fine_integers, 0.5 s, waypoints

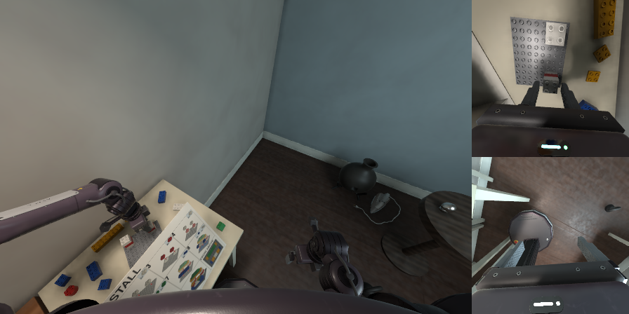R 242 -250 117, 0 0 -100, 0 -100 0, 110. L 393 386 76, 0 0 -100, 79 61 0, 43. Base. Camera 132 1 804, 66 -1 -75, -2 -100 0
24230,-25006,11665,31397,2,-38,11000,39293,38582,7564,13897,28169,-30,4340,0,0,0

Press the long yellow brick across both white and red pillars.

24214,-25009,11650,31409,0,-17,11000,38056,45458,10957,12037,28511,1579,5039,-1,-1,-2
